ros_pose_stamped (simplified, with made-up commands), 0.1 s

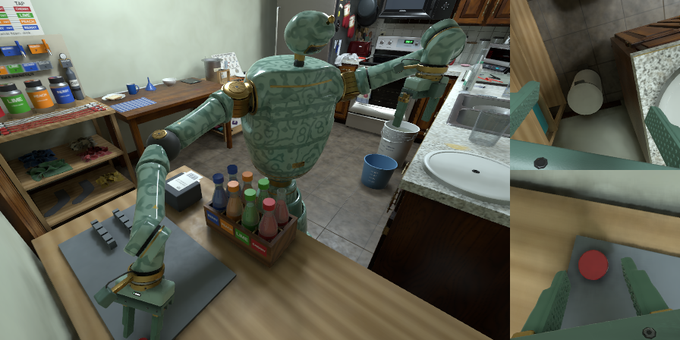R 583 -627 48, 37 -28 -88, -60 -80 0, 54. L 427 199 349, 0 0 -100, 0 100 0, 110. Base. Camera 883 -486 615, -78 31 -55, 37 93 0
right_pose: {position: {x: 0.5827, y: -0.6267, z: 0.0478}, orientation: {x: 0.922, y: -0.304, z: 0.229, w: 0.077}}
right_gripper: {position: 0.0539}
left_pose: {position: {x: 0.4266, y: 0.1990, z: 0.3487}, orientation: {x: 0.000, y: 1.000, z: 0.000, w: 0.001}}
left_gripper: {position: 0.1100}
base: {forward: 0.0000, left: 0.0000, turn_left: 0.000}

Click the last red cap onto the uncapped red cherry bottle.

right_pose: {position: {x: 0.5919, y: -0.6324, z: 0.0291}, orientation: {x: 0.921, y: -0.304, z: 0.229, w: 0.077}}
left_pose: {position: {x: 0.4266, y: 0.1991, z: 0.3486}, orientation: {x: 0.000, y: 1.000, z: 0.000, w: 0.001}}
